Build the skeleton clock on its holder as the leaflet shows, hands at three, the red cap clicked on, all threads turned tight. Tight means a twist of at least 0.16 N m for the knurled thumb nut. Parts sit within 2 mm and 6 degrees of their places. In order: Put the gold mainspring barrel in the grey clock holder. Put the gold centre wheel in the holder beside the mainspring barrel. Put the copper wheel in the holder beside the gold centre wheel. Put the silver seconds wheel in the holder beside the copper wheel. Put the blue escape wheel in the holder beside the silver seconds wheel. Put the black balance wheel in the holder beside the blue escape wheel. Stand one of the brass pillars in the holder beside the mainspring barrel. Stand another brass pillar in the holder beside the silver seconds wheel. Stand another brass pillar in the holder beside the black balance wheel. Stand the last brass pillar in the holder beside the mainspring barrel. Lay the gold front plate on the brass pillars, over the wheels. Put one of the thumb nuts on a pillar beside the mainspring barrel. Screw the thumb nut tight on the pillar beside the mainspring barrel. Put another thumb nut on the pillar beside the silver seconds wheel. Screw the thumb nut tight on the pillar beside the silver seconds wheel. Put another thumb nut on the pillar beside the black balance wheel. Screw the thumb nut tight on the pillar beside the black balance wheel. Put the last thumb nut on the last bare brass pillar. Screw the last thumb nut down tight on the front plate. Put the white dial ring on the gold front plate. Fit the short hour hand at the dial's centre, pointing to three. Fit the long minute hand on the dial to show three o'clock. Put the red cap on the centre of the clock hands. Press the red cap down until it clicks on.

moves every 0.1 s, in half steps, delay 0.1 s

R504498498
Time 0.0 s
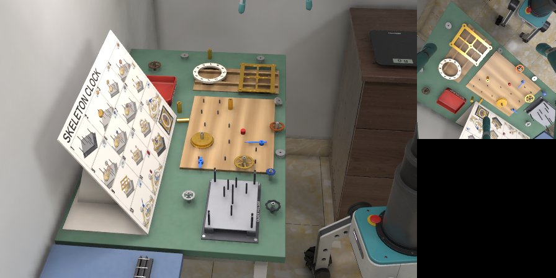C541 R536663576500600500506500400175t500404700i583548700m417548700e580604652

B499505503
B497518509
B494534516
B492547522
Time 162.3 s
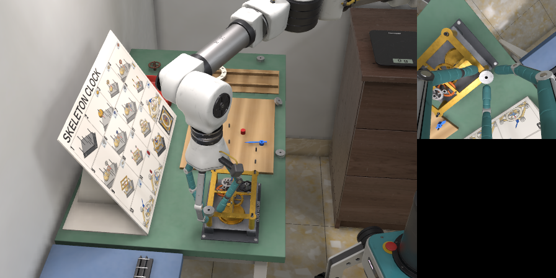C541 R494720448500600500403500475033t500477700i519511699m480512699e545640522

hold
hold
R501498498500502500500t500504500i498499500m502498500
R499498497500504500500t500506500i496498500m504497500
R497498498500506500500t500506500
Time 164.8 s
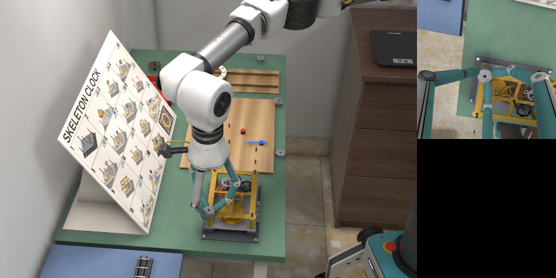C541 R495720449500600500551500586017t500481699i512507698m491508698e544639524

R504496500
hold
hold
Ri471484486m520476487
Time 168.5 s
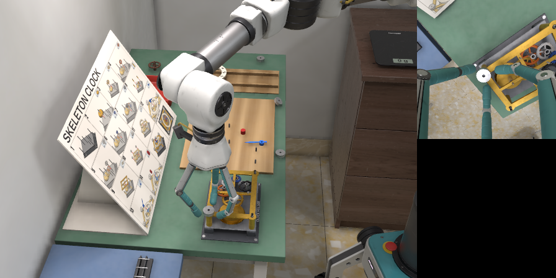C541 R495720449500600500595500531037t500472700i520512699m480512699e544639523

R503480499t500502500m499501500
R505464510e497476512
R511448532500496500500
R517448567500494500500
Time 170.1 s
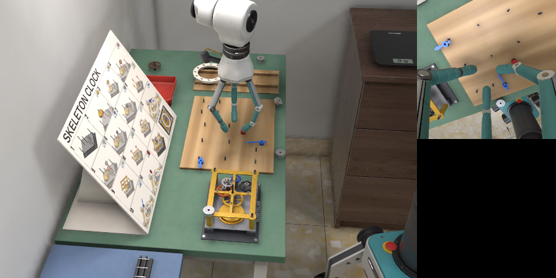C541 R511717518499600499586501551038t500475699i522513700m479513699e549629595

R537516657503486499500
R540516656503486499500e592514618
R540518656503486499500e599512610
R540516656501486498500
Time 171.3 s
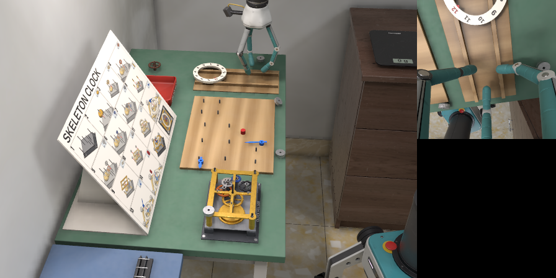C541 R529726596500600499572500570038t500475699i522513700m479513699e601639643

R531512625500490500500
R525508597500492500500
R517506567502494501500
R511502540
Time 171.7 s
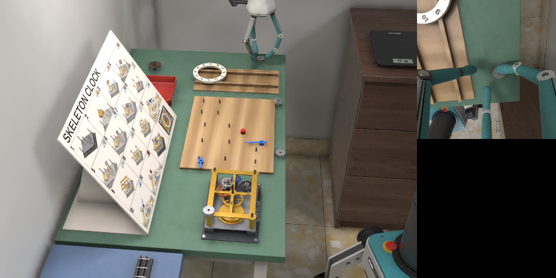C541 R534729616500600499568501574038t500475699i522513700m479513699e615641648

R507500519
hold
hold
hold
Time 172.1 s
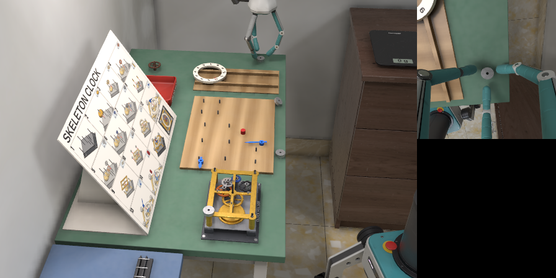C541 R535729620500600500567500574038t500475699i522513700m479513699e618641648

hold
hold
R501496498
R499496497
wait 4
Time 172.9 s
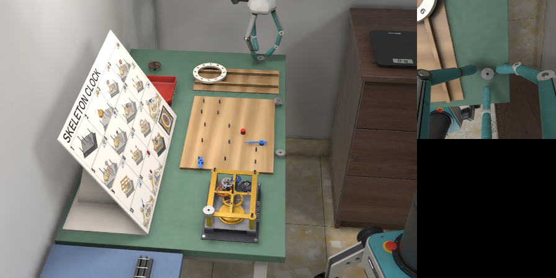C541 R534729620500600500567500574038t500475699i522513700m479513699e618641648

R506508499
R507520500500498500500
R509526501
R507526500
hold
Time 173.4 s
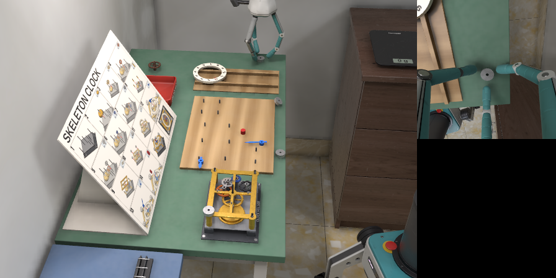C541 R535732620500600500566500575038t500475699i522513700m479513699e618642648

R504508498
hold
hold
hold
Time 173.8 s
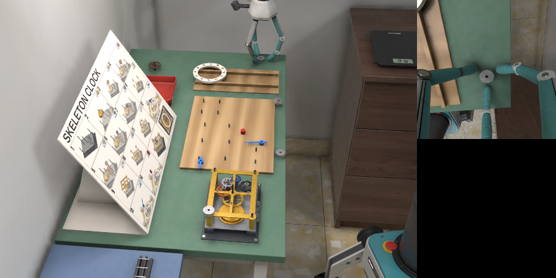C541 R535734620500600500566500575038t500475699i522513700m479513699e618642648

Rt500503500i498498500m502499500
Rt500508500i493496500m507496500
Rt500502499i497498499m502498499
Rt500508498i489494497m510494497
Rt500503500i497499500m502499500
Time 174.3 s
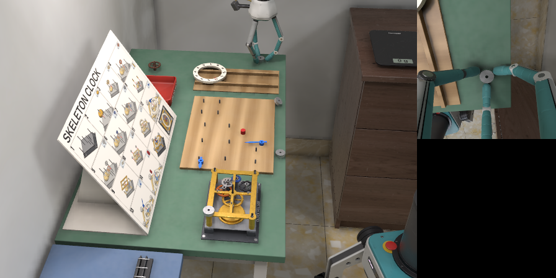C541 R535734620500600500566500575027t500480699i517510699m483510699e618642648

Rt500502501i498499501
Rt500501500i496498499m503498500
Rt500508497i487492495m513492495
Rt500516493i478487490m522487490
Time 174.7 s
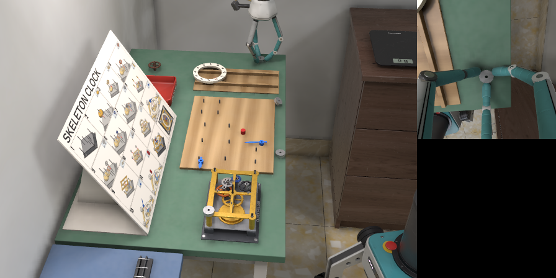C541 R535734620500600500566500575022t500482699i514508699m485508699e618642648

Rt500516494
R501494498i478487490m520490491
R500486496500498500500t500514495m520490492
R498476487500494500500
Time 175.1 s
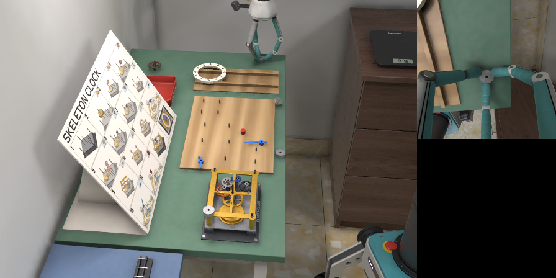C541 R535734620500600500566500575018t500485698i514508699m487507698e618642648

R493470463500480500500
R486470435500462500500
R475472400500442500500
R469476375500426500500
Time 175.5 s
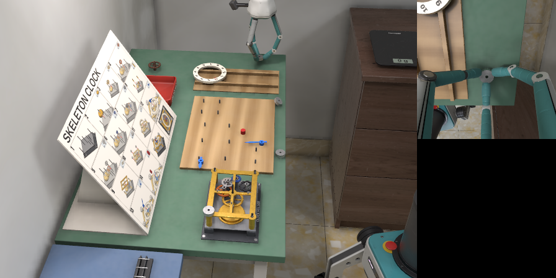C541 R534730614500600500556500583018t500485697i514508698m487507698e616641648

R464478356500416500500t500513496m521491492e401482470
R462478348500410500500e390474461
R461478345500408500500
R462478348500406500500
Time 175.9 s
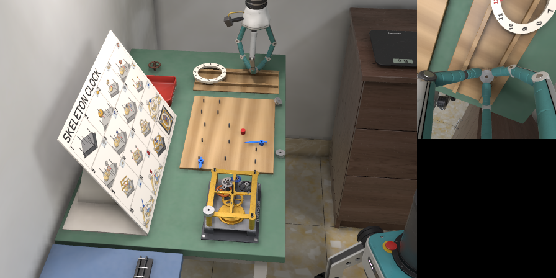C541 R527727591500600500512500599018t500485698i514508699m487508698e601639643

R462478348500408500500
R461478345497408501500
R461478345497408501500
R461480345497408501500e394484409
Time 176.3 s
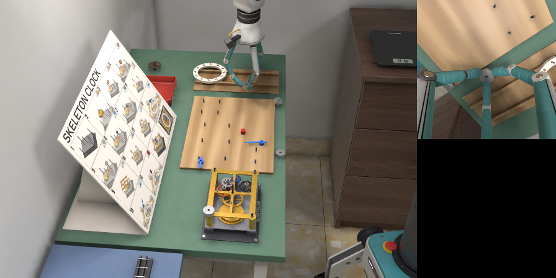C541 R521724567500600500461500592018t500485698i514508699m487508698e581635633

R461478345499408502500e400484403
R461478345499408502500e403484394
R461478345500406500500
R463480346500406500500
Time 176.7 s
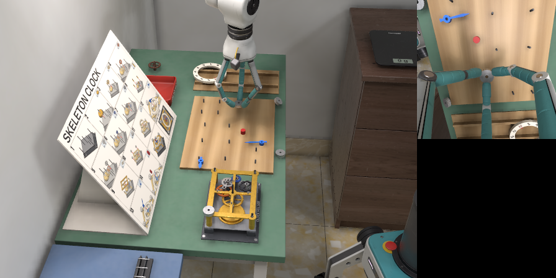C541 R514721541500600500420500560018t500485698i514508699m487508698e563632616

R461478345499406502500
R463478346497408501500
R463478346497408501500
R462480348500408500500e448500360
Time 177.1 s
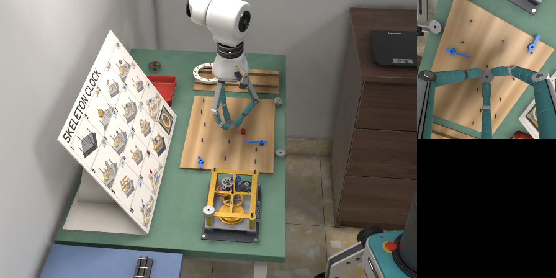C541 R507718516501600500401501511018t500485698i514508699m487508698e550631596

R463480350499410502500i477487489m521491492
R466480357499414502500
R472484377499426502500
R478490402499440502500
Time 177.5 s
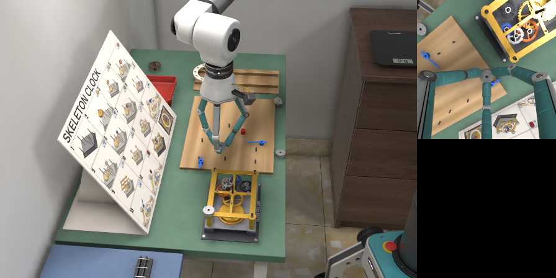C541 R501715492501600500408501462018t500485698i514508698m487508698e542631573

R484500434499460502500
R492508460499476502500
R497510482499488502500
hold
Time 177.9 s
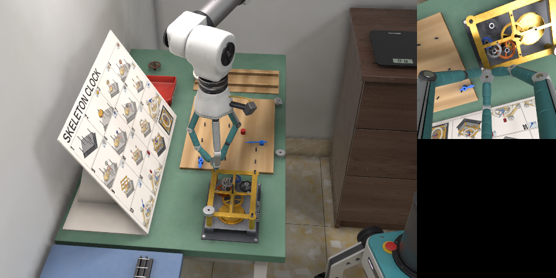C541 R498715481500600500419501442018t500485698i514508698m487508698e540633560

hold
hold
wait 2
Rt500512496i476488489m521491492
R503498499
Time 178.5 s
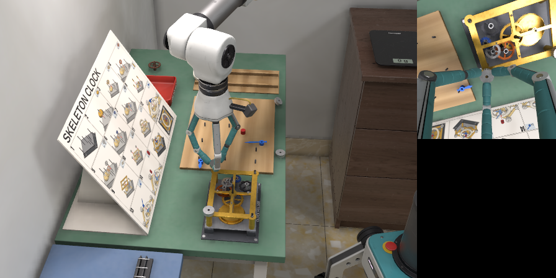C541 R498716481500600500420500441018t500485698i514508698m487508698e540633559

hold
hold
R503500499500496500500
R503500499500492500500
R503502499498488499500
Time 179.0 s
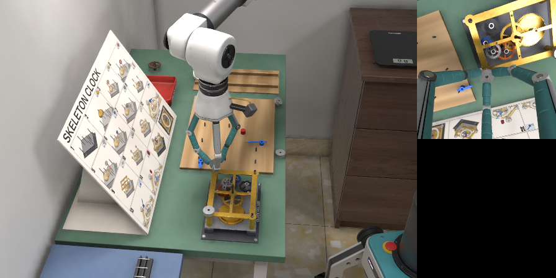C541 R498716481500600500420500440018t500484698i514508698m487508698e540633559

R501502498498486499500
R501502498498486499500
R501502498497488501500
R503504499
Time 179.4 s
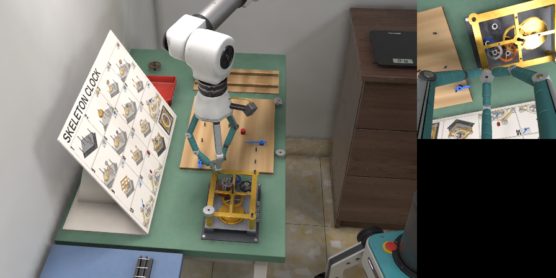C541 R498717481501600499425500434018t500484698i514508698m487508698e540634560

R503506499499494502500
R503510499
R503510499
R503508499
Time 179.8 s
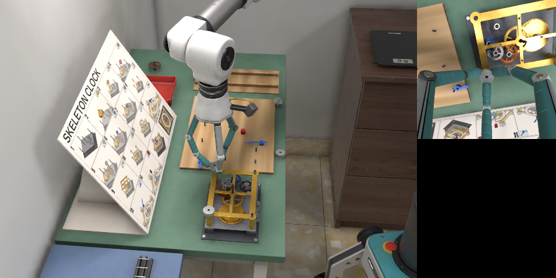C541 R498718481500600498427499432018t500484698i514508698m487508698e540635560

hold
hold
R504500498500546500500
R504500498500594500500
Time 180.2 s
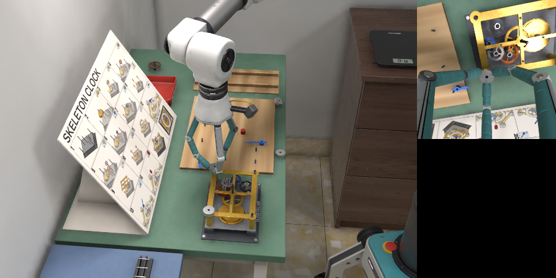C541 R498719481500600498427499432018t500485698i514508698m487508698e540636560

R504500498500632500500e499494497
R504500498500644500500
R504500498500648500500
R504500498500648500500
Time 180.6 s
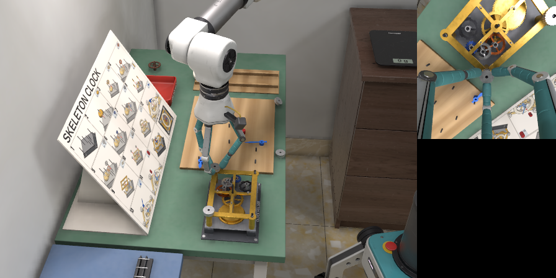C541 R498719481499600498400499494018t500484698i514508698m487508698e540634560

R504500498500650500500e500490493
R505500496500650500500
R503500495500650500500
R503500495500648500500
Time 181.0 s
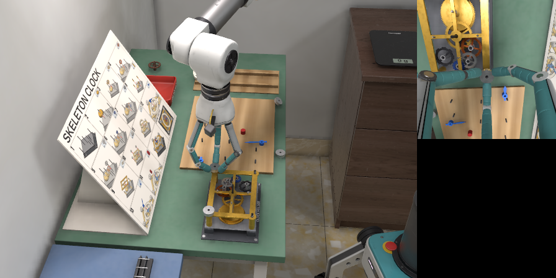C541 R498719481498600499429499570018t500485698i514508698m488508698e540633560

R502500497500648500500
R502500497502648501500
R500500496502650501500
R500500496502650501500e501492487
